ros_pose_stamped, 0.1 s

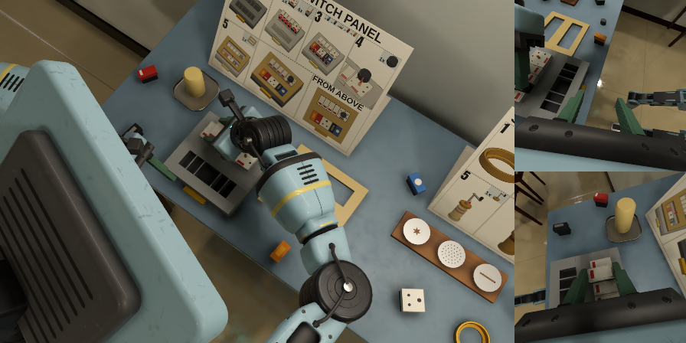R 560 91 88, 2 65 -76, 100 -4 0, 44. L 378 94 125, 6 -68 -73, -100 -9 0, 57. Base. Camera 247 -248 1082, 27 20 -94, 58 -82 -1
right_pose: {position: {x: 0.5597, y: 0.0909, z: 0.0882}, orientation: {x: -0.675, y: -0.651, z: -0.249, w: 0.242}}
right_gripper: {position: 0.0438}
left_pose: {position: {x: 0.3780, y: 0.0943, z: 0.1248}, orientation: {x: 0.686, y: -0.628, z: 0.270, w: 0.247}}
left_gripper: {position: 0.0567}
base: {forward: 0.0000, left: 0.0000, turn_left: 0.000}

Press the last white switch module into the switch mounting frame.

right_pose: {position: {x: 0.5599, y: 0.0903, z: 0.0814}, orientation: {x: -0.675, y: -0.650, z: -0.250, w: 0.242}}
right_gripper: {position: 0.0342}
left_pose: {position: {x: 0.3780, y: 0.0941, z: 0.1249}, orientation: {x: 0.686, y: -0.629, z: 0.270, w: 0.247}}
